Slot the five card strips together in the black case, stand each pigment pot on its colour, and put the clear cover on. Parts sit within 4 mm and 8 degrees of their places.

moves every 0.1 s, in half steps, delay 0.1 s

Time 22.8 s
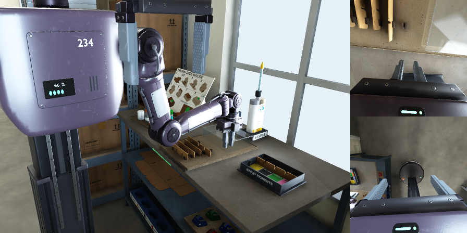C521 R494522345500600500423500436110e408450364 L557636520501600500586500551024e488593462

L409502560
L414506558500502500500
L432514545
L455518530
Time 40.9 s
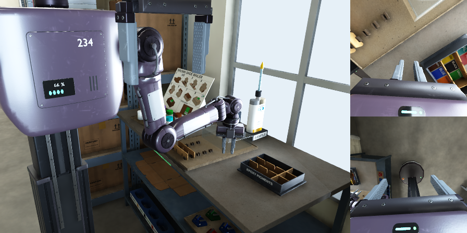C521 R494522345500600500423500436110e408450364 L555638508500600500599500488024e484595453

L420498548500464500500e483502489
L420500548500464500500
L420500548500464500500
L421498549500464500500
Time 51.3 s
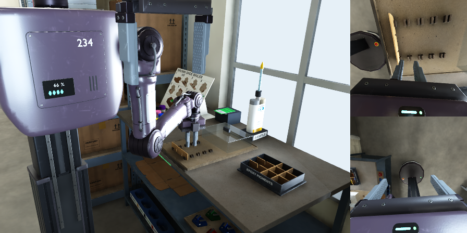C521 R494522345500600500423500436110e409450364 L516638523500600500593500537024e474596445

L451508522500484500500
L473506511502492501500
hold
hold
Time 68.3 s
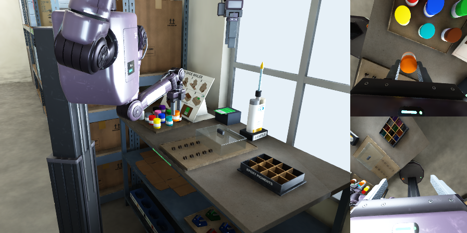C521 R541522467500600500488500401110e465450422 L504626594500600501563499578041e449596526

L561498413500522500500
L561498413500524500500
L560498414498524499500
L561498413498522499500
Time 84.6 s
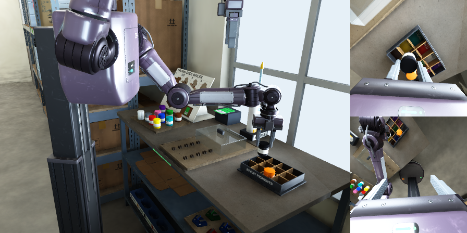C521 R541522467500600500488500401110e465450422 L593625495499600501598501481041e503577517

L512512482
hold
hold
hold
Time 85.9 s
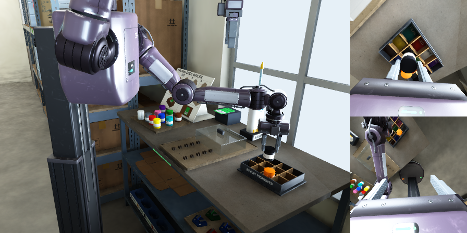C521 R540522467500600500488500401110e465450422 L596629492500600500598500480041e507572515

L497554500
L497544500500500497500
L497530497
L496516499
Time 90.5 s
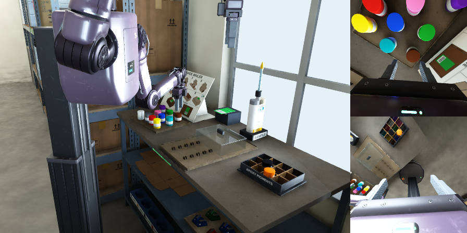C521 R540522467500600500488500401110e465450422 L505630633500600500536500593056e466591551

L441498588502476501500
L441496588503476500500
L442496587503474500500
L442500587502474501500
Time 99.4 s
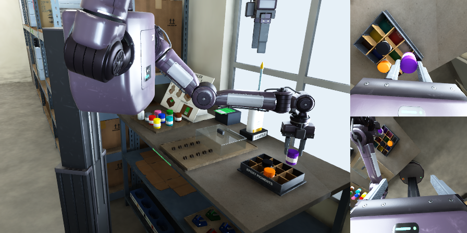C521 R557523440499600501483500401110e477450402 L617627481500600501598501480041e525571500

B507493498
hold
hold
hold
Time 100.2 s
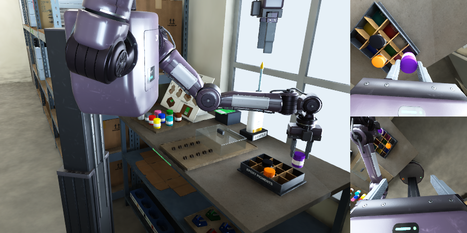C521 R558522438500600500483500401110e480450397 L619627477500600501598500480041e529571494

hold
hold
L496518505
L495540506
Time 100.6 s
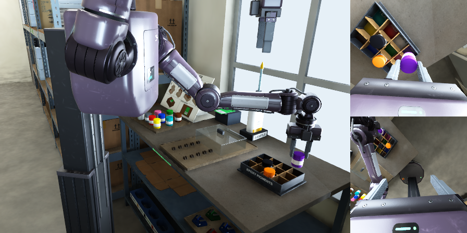C521 R557522438500600500483500401110e480450397 L619627478500600501598500480041e529572494

L495554503
L497558500
L497548500498500499500
L496532499
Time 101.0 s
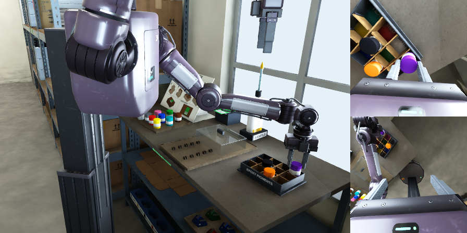C521 R558522438500600500483500401110e480450397 L619639479500600501598500480041e530571494

L496518499
L496506499500500500515
hold
L497500500
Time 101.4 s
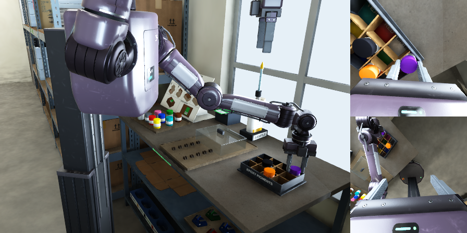C521 R558522438500600500483500401110e480450397 L619643479500600500598500480041e530570494

hold
hold
hold
hold
hold
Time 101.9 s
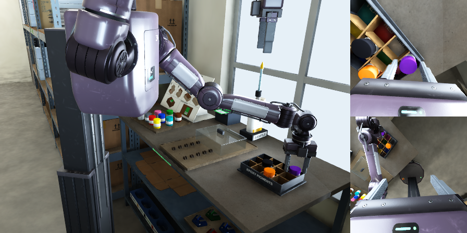C521 R558522438500600500483500401110e480450397 L619644479500600500598500480056e531570494

hold
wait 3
L494496498
hold
hold
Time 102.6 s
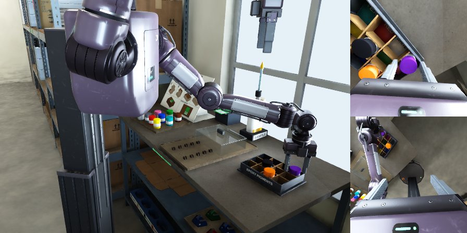C521 R558522438500600500483500401110e480450397 L619643479500600500598500480056e530570494

hold
L497486500
L496472502500498500500
L485458509500494500500
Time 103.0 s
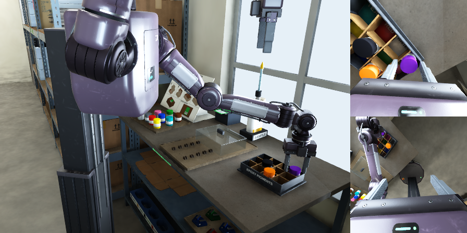C521 R558522438500600500483500401110e480450397 L619642479500600500598500480056e530571494

L469450522500488500500
L447454542501482498500
L427466561500478500500
L417480569502476501500
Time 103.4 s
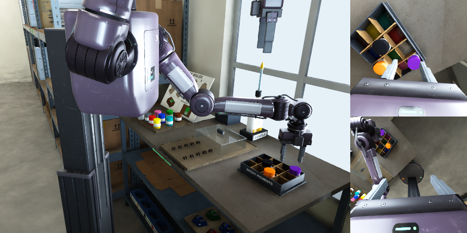C521 R558522438500600500483500401110e480450397 L612633484501600500599499488056e521579497

L416490571502476501500
L417498569500478500500
L417500569502478501500
L416500571500478503500
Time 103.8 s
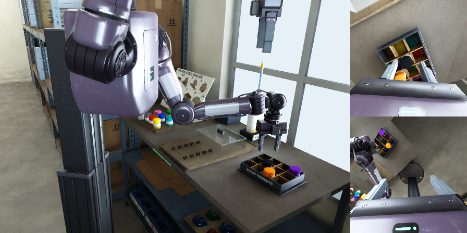C521 R558522438500600500483500401110e480450397 L594630500501600500600499506056e504590502

L418500572499478502500e433520510
L421500572502476501500e435514507
L421500572502476501500
L422500573500478500500
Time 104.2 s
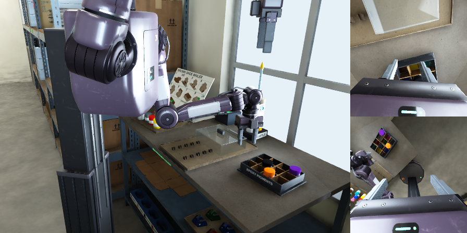C521 R558522438500600500483500401110e480450397 L576630516500600500597500524056e488595505

L424500575502478501500
L425498576502478501500
L425498576500478500500
L427498577500476500500
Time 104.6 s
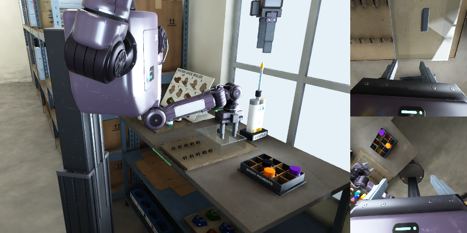C521 R558522438500600500483500401110e480450397 L559630533500600500591500541056e475596504

L428498578502476501500
L428498578502478501500
L429500581500478500500
L430498582500478500500
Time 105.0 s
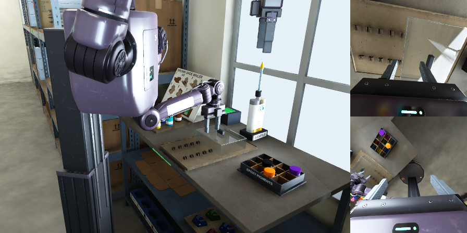C521 R558522438500600500483500401110e480450397 L543630550500600500583500556056e469595502

L431498581502478501500
L433498582502478501500
L435498583502476501500
L435498583502476501500
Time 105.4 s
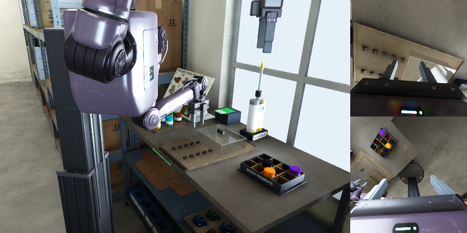C521 R558522438500600500483500401110e480450397 L527630569500600500572500570056e470596502

L436498585500478500500
L438498586501478498500
L438498586503478500500
L436498587502478501500
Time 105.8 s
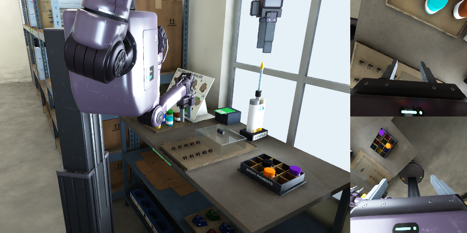C521 R558522438500600500483500401110e480450397 L513630588501600500558500582056e474595510

L438498589502478501500
L439500587502478501500
L441504581500478500500
L454512563501486498500
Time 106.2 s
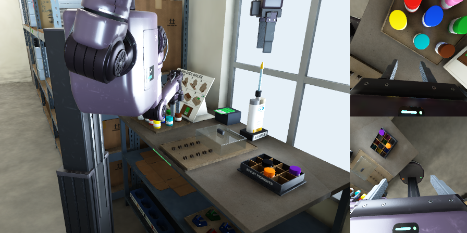C521 R558522438500600500483500401110e480450397 L499631608500600500543500590056e476593523

L471516541
L485510519502500501500
hold
hold
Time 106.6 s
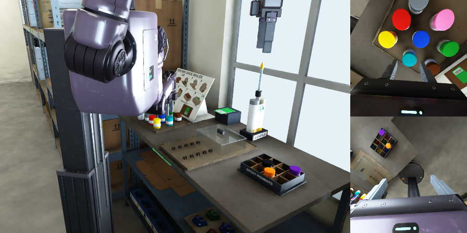C521 R558522438500600500483500401110e480450397 L492634619500600500537500593056e477590530

hold
hold
hold
L500500500
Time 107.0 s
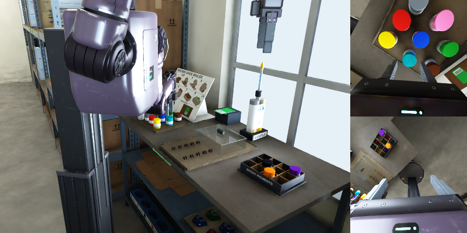C521 R558522438500600500483500401110e480450397 L492634618500600500537500593056e477590530

hold
hold
hold
L500516497
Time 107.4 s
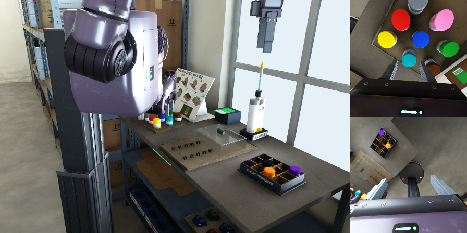C521 R558522438500600500483500401110e480450397 L493634619500600500537500593056e477590530

L501532498
L500536500
L497530500500500500478
L498518499
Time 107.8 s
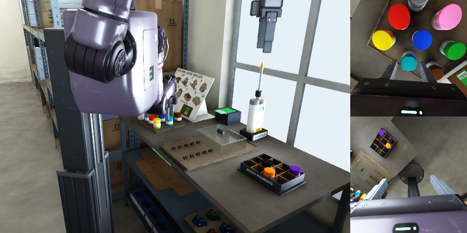C521 R558522438500600500483500401110e480450397 L493641619500600500537500593056e478591530

hold
L498498499
hold
hold
L498498499501500498492
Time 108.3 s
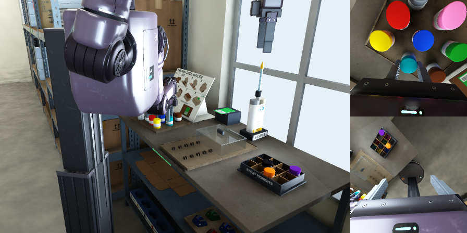C521 R558522438500600500483500401110e480450397 L493643619500600500537500593041e479591530

hold
L497498497
hold
hold
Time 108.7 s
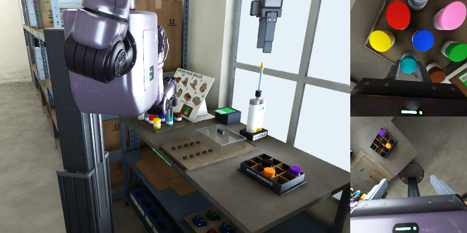C521 R558522438500600500483500401110e480450397 L493642619500600500537500593041e479591529

L498486499500500500490
L500472497500504500500
L506448487500512500500
L516430471500520500500
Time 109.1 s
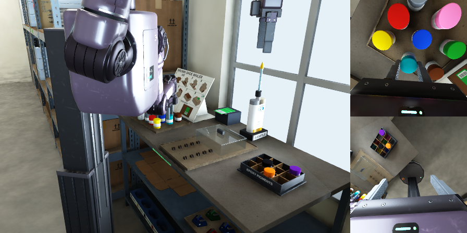C521 R558522438500600500483500401110e480450397 L493638618500600500539500592041e478591530

L530432447500524500500
L544448427499526502500e500514459
L552466421499526502500
L550482422498524499500
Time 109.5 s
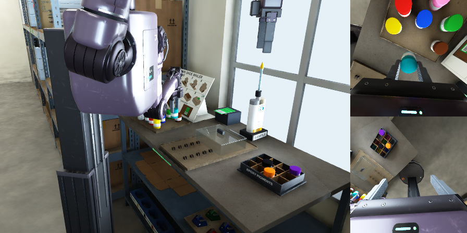C521 R558522438500600500483500401110e480450397 L502625606500600501556500583041e477593523

L537494442498518499500
L526498459500512500500
L532500451500514500500
L543500435498520499500
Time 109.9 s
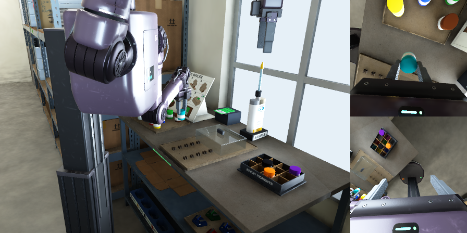C521 R558522438500600500483500401110e480450397 L510624594500600501567500575041e476595515

L555498421500524500500
L562498414500526500500
L565498414498528499500
L567498415498528499500
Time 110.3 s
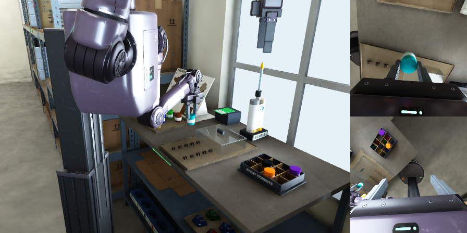C521 R558522438500600500483500401110e480450397 L524624576500600501580500561041e474596506

L567498418500526500500
L569498419500526500500
L573498420498528499500
L574498421498528499500
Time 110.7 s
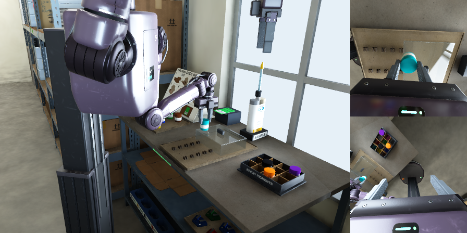C521 R558522438500600500483500401110e480450397 L540624558499600501591500542041e472596503

L575498424498528499500
L576498425498528499500
L578498427500526500500
L579498428500526500500
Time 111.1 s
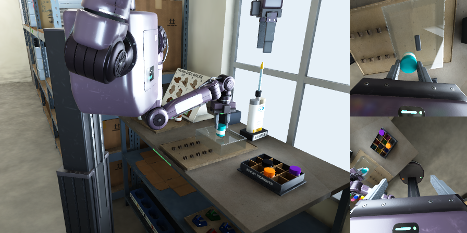C521 R558522438500600500483500401110e480450397 L557624541499600500598501522041e478596504

L581498429498528499500
L581496429498528499500
L583496431498528499500
L583498433500528497500
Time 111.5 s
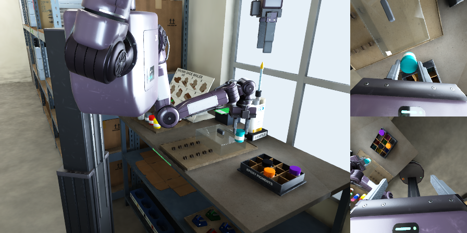C521 R558522438500600500483500401110e480450397 L576624526499600500600501501041e490594506

L582500435500526497500
L580504436500524500500
L562512450500516500500
L539516468
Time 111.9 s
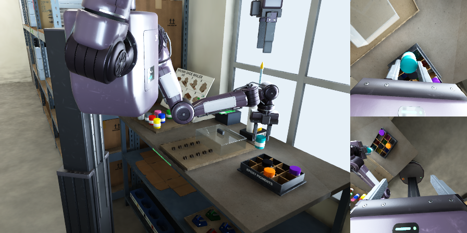C521 R558522438500600500483500401110e480450397 L595625512498600500598502481041e505589505

L518510484500502497500
hold
hold
hold
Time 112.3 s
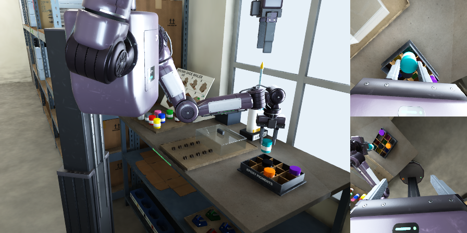C521 R558522438500600500483500401110e480450397 L599628509500600500598501480041e509587504

L498518496
L498538493
L497550495498500499500
L497552497
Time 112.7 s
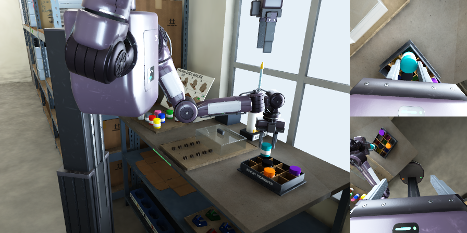C521 R558522438500600500483500401110e480450397 L599633508500600500598500480041e509588504

L497544500
L497530500
L498516499
L497508497500500500515
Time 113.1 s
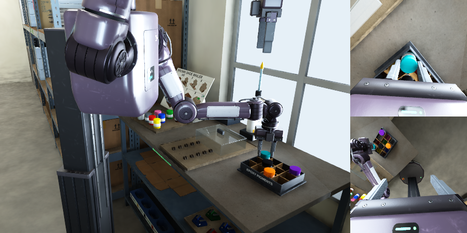C521 R558522438500600500483500401110e480450397 L599643509500600500598500480041e508588504

hold
hold
hold
hold
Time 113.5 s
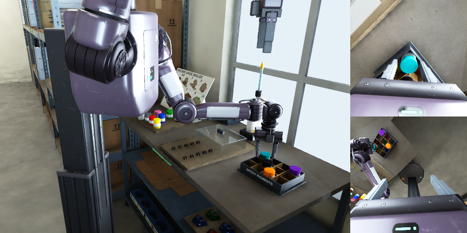C521 R558522438500600500483500401110e480450397 L599644508500600500598500480056e508588504

hold
hold
hold
L497496497
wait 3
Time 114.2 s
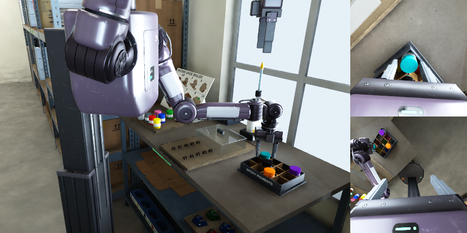C521 R558522438500600500483500401110e480450397 L599643508500600499598500480056e508588504

L497486500
L494474501500498500500
L484464507500492500500
L465458518500486500500
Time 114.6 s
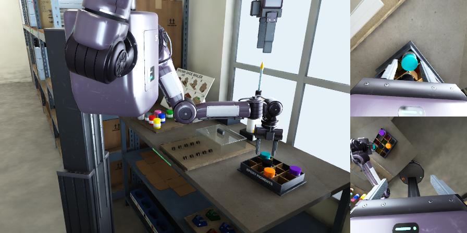C521 R558522438500600500483500401110e480450397 L598640509500600499598500481056e507588504

L439462533500480500500
L421474544502476501500
L416484545502476501500e438520501
L423492543500478500500
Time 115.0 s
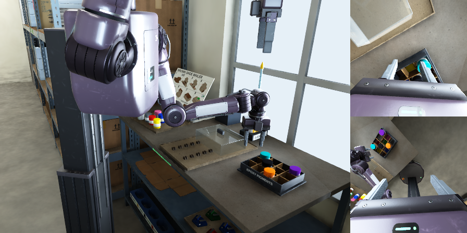C521 R558522438500600500483500401110e480450397 L584633517500600500600500497056e497592505

L443498531500484500500
L461498520502488501500
L453498526502486501500
L433500541500482500500
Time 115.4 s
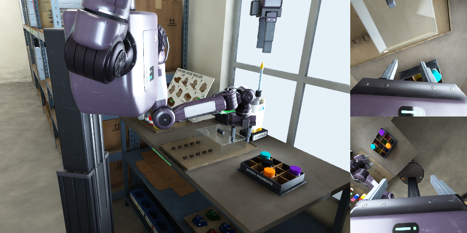C521 R558522438500600500483500401110e480450397 L572632523500600500600500509056e486595504

L418500549500478500500
L413498553500474500500
L413498556500474500500
L415498557502474501500
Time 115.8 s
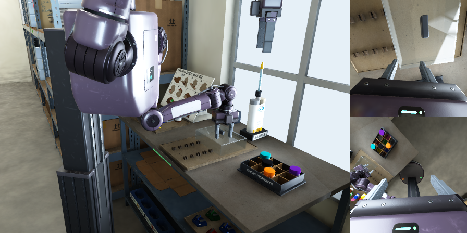C521 R558522438500600500483500401110e480450397 L554632535501600500596500527056e473596502

L417498561502474501500
L418498562500474500500e475494474
L418498562500474500500e483496473
L418498562502474501500
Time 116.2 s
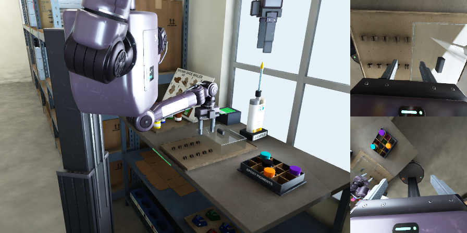C521 R558522438500600500483500401110e480450397 L536632549501600500589500546056e464595497

L418500565502474501500e490498497
L422498568502474501500e497500503
L423498569502474501500e508502506
L425498570500474500500e515502510
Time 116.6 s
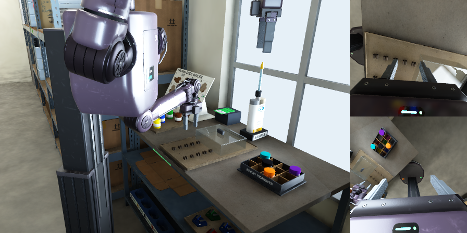C521 R558522438500600500483500401110e480450397 L518632564500600500577500563056e463594494

L425498570500474500500
L425498573502474501500
L426498574502474501500
L426498574500474500500
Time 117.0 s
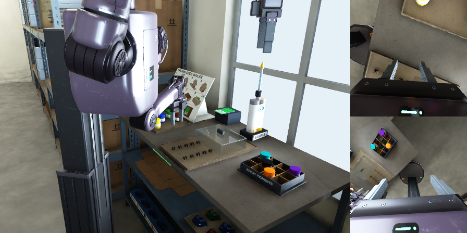C521 R558522438500600500483500401110e480450397 L501632580500600500563500578056e467595497

L429498574500474500500
L431498575502474501500
L431498575502474501500
L433500572502476501500
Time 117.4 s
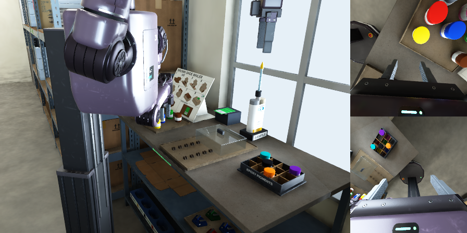C521 R558522438500600500483500401110e480450397 L485632597500600500546500589056e470595509

L445504558503486500500
L461506538503494500500
L480504518
hold
